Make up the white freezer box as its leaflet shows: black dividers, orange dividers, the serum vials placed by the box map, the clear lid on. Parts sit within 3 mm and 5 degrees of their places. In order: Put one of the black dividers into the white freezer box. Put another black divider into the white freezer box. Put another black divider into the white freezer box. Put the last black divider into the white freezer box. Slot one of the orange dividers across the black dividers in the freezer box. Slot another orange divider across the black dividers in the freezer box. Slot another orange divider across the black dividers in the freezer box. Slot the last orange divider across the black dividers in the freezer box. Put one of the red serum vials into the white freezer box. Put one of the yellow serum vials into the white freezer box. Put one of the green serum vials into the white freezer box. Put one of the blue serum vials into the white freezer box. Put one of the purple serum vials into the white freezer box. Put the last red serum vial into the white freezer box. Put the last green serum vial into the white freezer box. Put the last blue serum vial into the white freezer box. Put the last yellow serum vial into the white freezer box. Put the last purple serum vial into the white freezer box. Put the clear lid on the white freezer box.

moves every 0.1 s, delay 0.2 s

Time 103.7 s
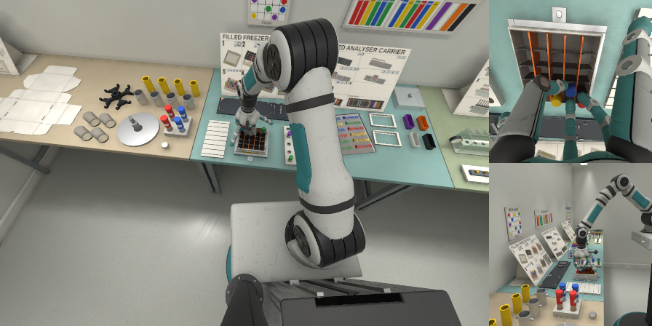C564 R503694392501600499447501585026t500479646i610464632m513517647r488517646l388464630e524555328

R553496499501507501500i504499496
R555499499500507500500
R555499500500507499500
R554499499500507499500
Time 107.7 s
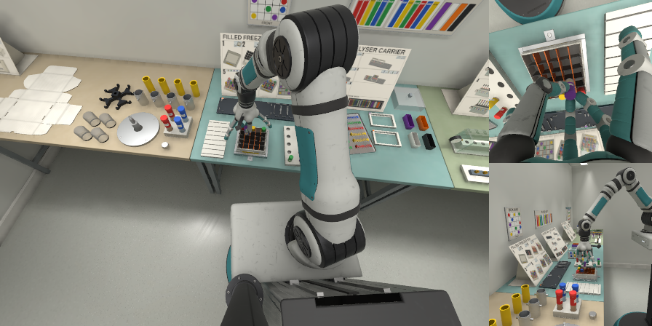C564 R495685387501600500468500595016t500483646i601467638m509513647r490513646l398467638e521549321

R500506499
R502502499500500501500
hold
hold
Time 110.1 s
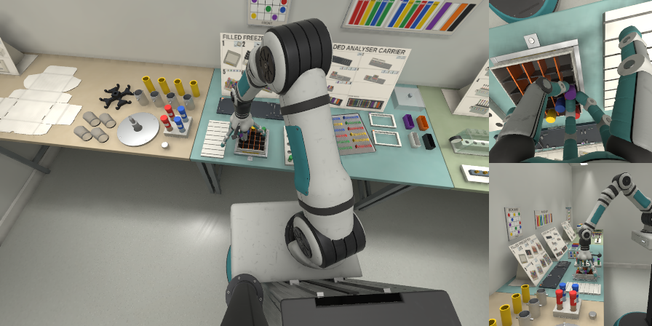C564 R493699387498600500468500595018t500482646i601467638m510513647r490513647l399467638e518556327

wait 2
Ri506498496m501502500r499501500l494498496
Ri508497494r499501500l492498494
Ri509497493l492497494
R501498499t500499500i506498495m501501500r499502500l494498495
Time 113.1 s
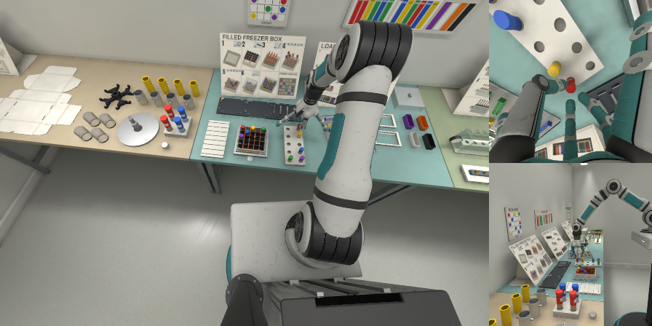C564 R565696403500600500512500599027t500478646i613463629m513517647r488517647l388463629e553559333

R500500499t500501500m498498500r501499500
R501504499t500505500m497495500r503496500
R501509499m497495500
R501510499t500505500m496495499r503496500
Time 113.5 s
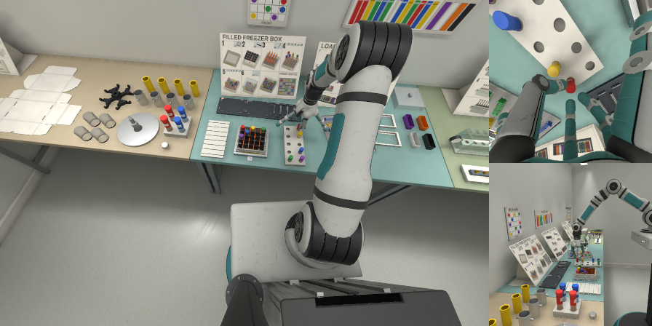C564 R565697403500600500511500599024t500479646i613463629m512516647r488516647l388463629e554560334

R501508499t500505500m496495499r503495500
R500504499t500499500m499499500r502497500
Rt500503498i498501502m498498498r502497498l501501502
Ri495502505l503501503
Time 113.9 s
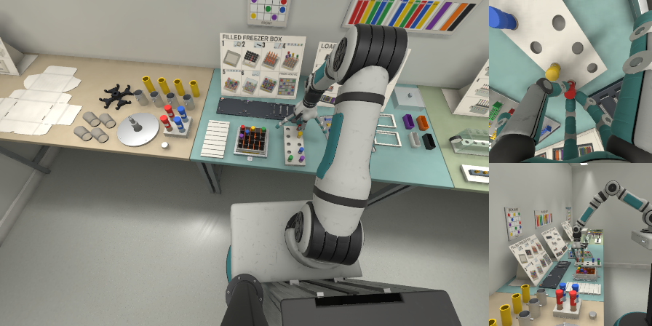C564 R565700403500600500512500599016t500482647i613463629m509512647r491513648l388463629e554562335

R501500499i494502505l505502504
Ri494502505m499498499l506502505
Rl506502505
Ri495502504
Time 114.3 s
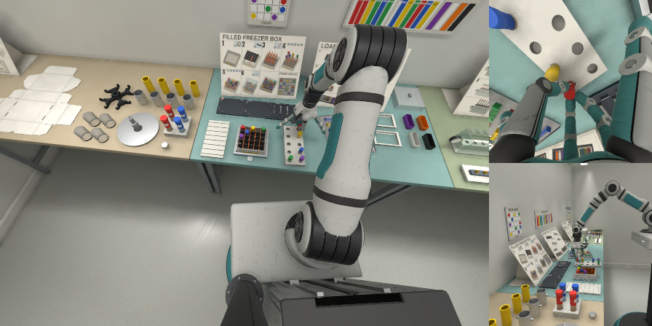C564 R565700403500600500511500599016t500483646i607465634m509512646r491513647l393465634e554562335

Rl505501504
R500500499
R499500499
hold
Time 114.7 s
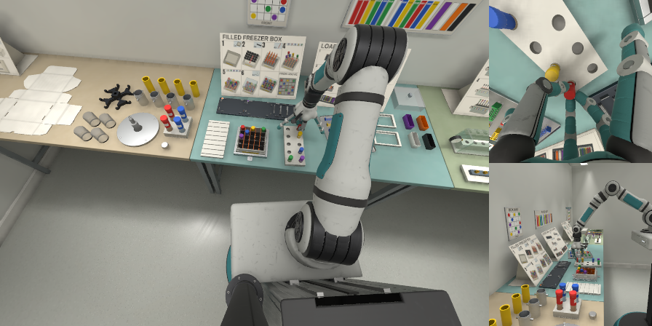C564 R565700403500600500512500599016t500483646i603467637m509512646r491513647l397466637e554562335

hold
hold
R501493499
R500484499
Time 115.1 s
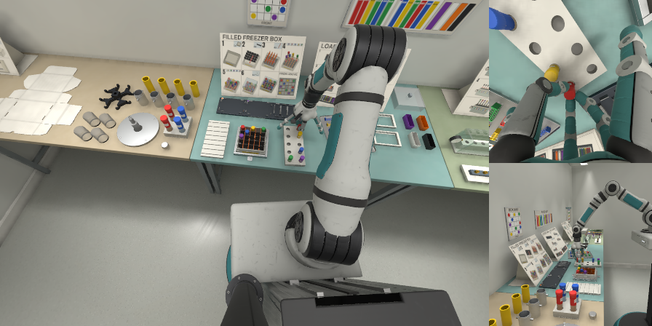C564 R564700403500600500511500599016t500483646i602467638m509512646r491513647l398466638e554562335

R496472497
R488465494
R475467489
R463476484
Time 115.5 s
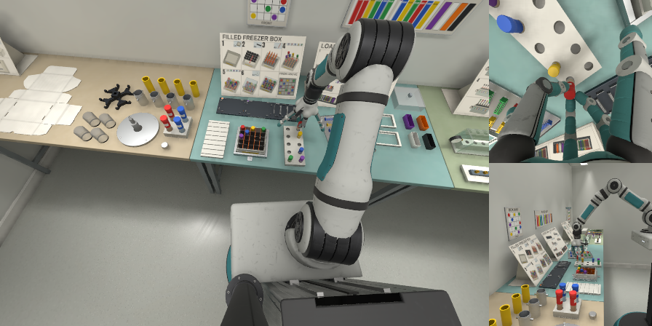C564 R561688402500600500512500599016t500483646i602467638m509512646r491513647l398466638e552556330

R456487482
R454493481
R454497480
R454499480
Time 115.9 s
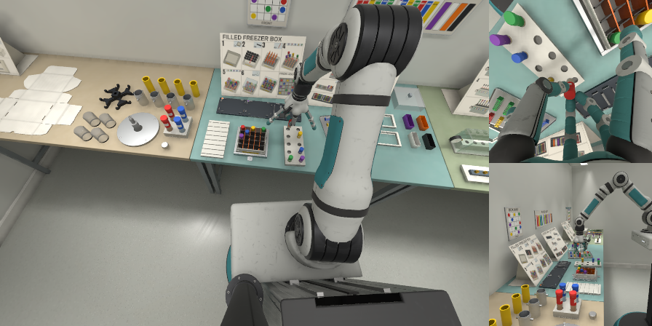C564 R545684395500600500511500599016t500483646i602467638m509512646r491513647l398466638e543548323

R455500481t500504498i499500500m500498499r500497498
R457501482
R465504485
R475508488
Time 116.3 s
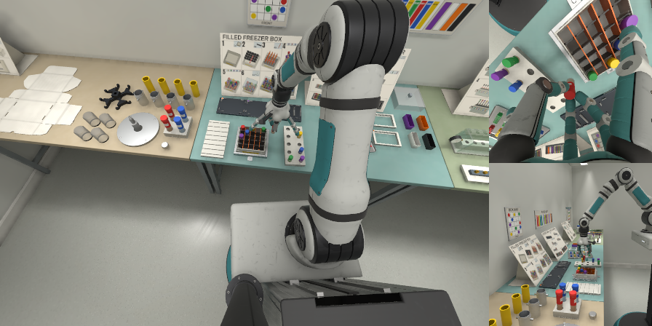C564 R525684387500600500512500599016t500483646i601467638m509512646r490513646l398466638e535545319

R487510493
R496509497
R500505499
hold
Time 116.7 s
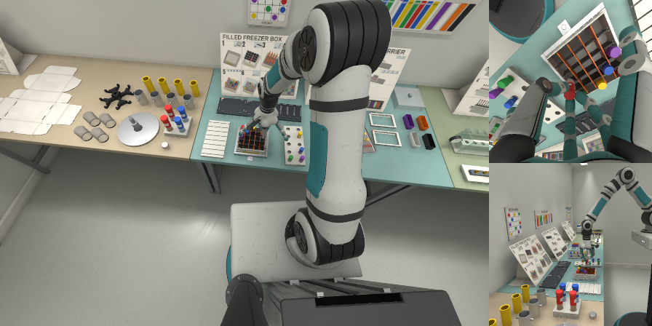C564 R518688384500600500512500599016t500483646i601467638m510512646r490513646l398466638e531546320

hold
hold
R501502500498500501500
R500505500497500501500
R501508500498500500500
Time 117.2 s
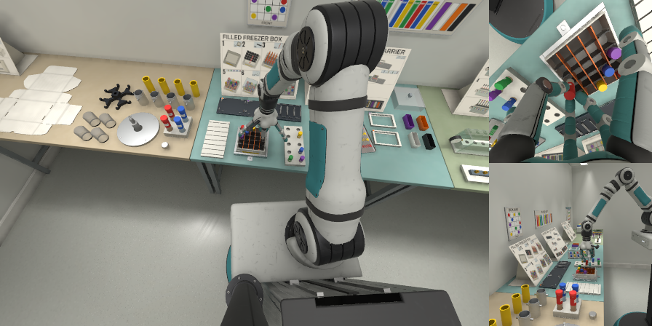C564 R518689384499600499511501599016t500483646i601467638m510512646r490513646l398466638e531547321

R501510500m499499500r502498499
R501514499
R501516499
R501514499
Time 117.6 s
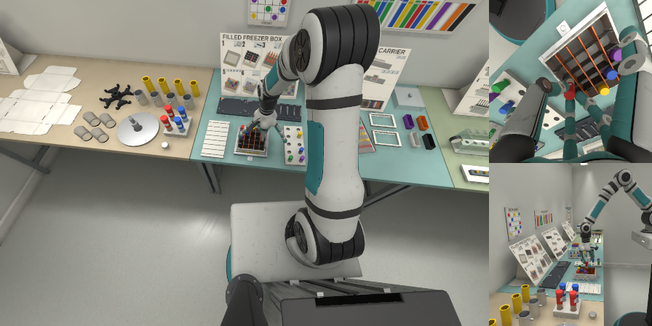C564 R518694384499600497511503599016t500483646i601467638m510512647r490513646l398466638e531550325

R501509499500500500500t500502499r501497499
R501505499t500501500m500499500r500499500
R501502499t500499500m500501500r500501500
Rm501501500r500501500
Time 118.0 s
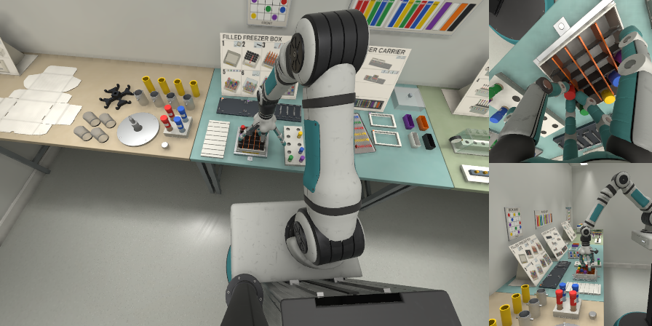C564 R518698384500600497512503599017t500483646i601467638m510512647r490514647l398466638e530553327

R501500499t500499500r499501500
Rt500499500m501501500r499501500
Rt500498500m501501500
Rt500499500i501500500m501502500l499500499
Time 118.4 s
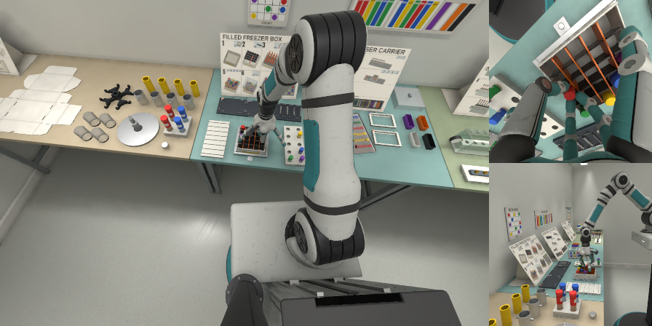C564 R518699384500600497511503599019t500482646i601467638m510513647r490515647l398466638e530553328

Ri506498496m501502500l494498496
Ri508497494l492498494
Ri508497493l492498493
R501498499t500499500i506498495m501502500r499501500l494498495
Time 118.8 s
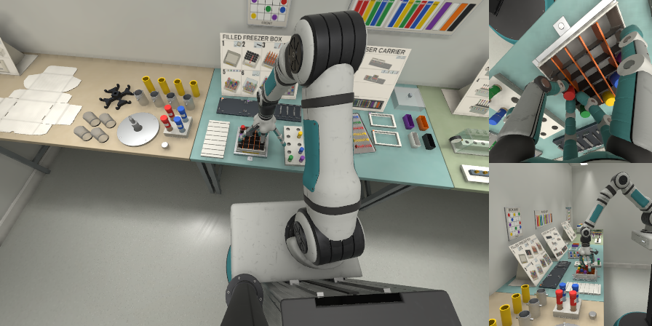C564 R518699384500600497511503599022t500481646i606466635m511515647r489515647l394465635e530553328

R501491499t500498500r498502500
R504484496i502499498
R517481486i501500499l499500499
R530484476501500500500t500499500
